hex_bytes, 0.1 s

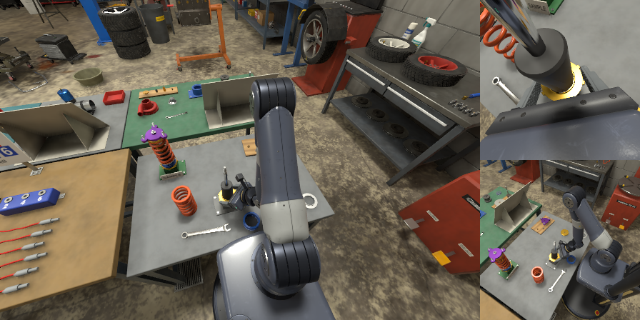R -53 718 368, -62 68 39, 52 -1 85, 81. Base. Head -16 52. Camera 802, 0 79 62, 100 0 0

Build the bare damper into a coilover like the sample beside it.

7FF80080080681180B0E7800800800800800
